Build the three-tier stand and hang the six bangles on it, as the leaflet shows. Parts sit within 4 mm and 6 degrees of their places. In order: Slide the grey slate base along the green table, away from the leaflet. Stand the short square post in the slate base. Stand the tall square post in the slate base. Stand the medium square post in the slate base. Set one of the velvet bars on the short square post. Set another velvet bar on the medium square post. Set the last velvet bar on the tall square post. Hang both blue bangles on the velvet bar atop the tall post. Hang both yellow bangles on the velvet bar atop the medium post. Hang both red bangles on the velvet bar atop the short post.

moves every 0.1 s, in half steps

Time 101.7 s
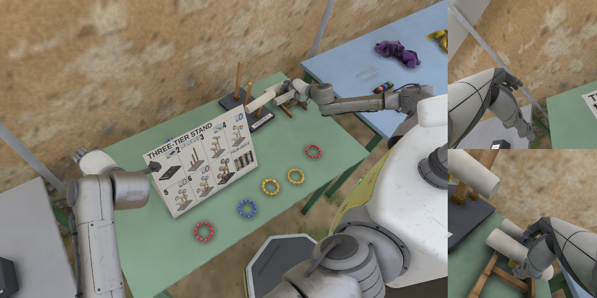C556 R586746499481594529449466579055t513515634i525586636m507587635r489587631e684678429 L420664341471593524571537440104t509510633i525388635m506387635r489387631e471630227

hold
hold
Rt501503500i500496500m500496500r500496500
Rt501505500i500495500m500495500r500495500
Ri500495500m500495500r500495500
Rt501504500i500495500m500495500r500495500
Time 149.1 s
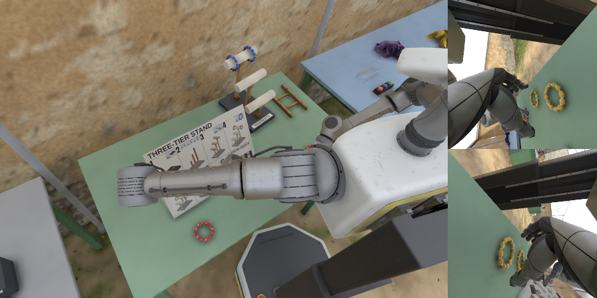C556 R584747389431571489507491401091t510497634i525605636m507605635r489605632e686669435 L553737377540570559414507551091t510502634i525395635m506396635r489395631e446659327

L510566480491490495500
L506548489
L502532495
L501516497500498500500
hold
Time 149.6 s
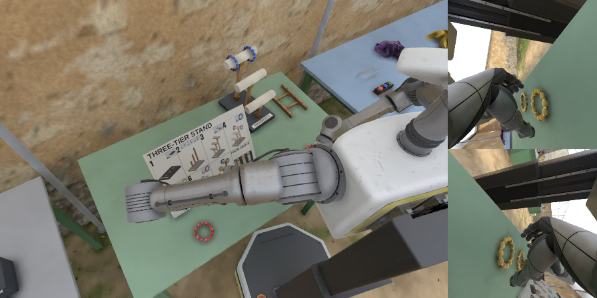C556 R584747389431571489507491401091t510497634i525605636m507605635r489605632e686669435 L554747375540571558413510548091t510502634i525395635m506396635r489395631e450670320

hold
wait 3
L502500499
R500500500 L500500500
hold
hold
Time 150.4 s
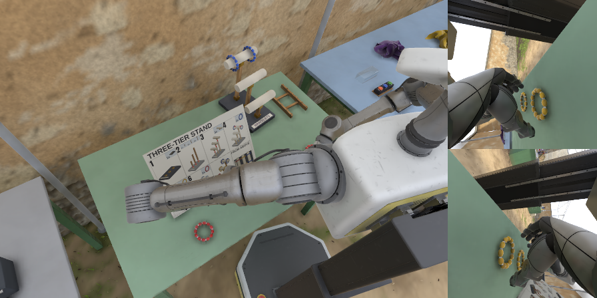C556 R584747389431571489507491401091t510497634i525605636m507605635r489605632e686669435 L554747375540571558413510548091t510502634i525395635m506396635r489395631e450670320

hold
R501506497e493498503 L502506499
R501514497e492504502 L502514499
R500522500e495516494 L502524499
R500528500 L502528499
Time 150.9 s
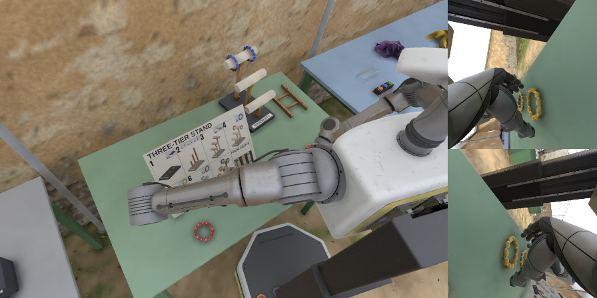C556 R583751389431571489507491401091t510497634i525605636m507605635r489605632e685670434 L554751375540571558413510548091t510502634i525395635m506396635r489395631e451672319

R502524499 L502526499
R503520497 L502520499
R501512497 L502514499
R502506499 L502506499
R502502499 L501502497
R502502499500500500500
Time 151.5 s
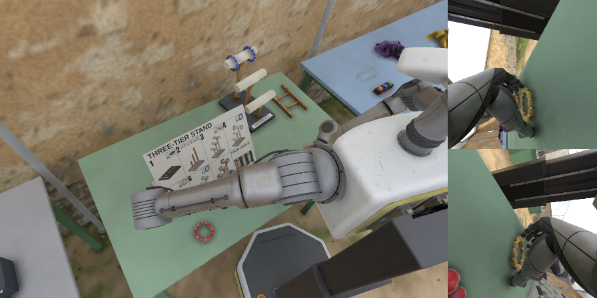C556 R583755389431571488507491401091t510497634i524605635m507605635r489605632e684674433 L554755375540571558413509548091t510503634i524395635m506396635r489395631e453676318

hold
Li501501500
Rt500503500i501498500m500498500r500499500 Lt500497500i501502500m500502500r500501500
Rt501506500i501495500m500494500r500496500 Lt501494500i501506500m500506500r500505500
Rt501509500i501491500m500491500r500492500 L500500500500500500500t502490500i501509500m500509500r500508500
Rt502512500i501488500m500490500r500490500 Lt502488500i501512500m500510500r500510500
Rt502513500i501487500m500490500r500490500 Lt502488500i501513500m500505500r500510500
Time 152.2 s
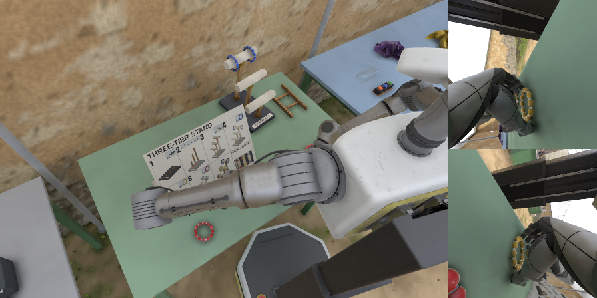C556 R583754389430571488507491401078t511503633i524600635m507596635r489597632e684674433 L554754375540571558413509548076t511495633i524401635m506405635r489403631e453676318

Rt501507500i501493500m500495500r500496500 Lt501493500i501507500m500505500r500505500
Rt501506501i501493501m500496500r500495500 Lt501495501i501507501m500504501r500505500
R500502500501500497500t501505501i501493501 Lt500495501i501504501m500501500r500504500
Rt500508501i501494501r500495500 Lt501488500i500508501m500501500
Rt501514499i501491500m500498499 L500504500t501482499i500511500m500502499
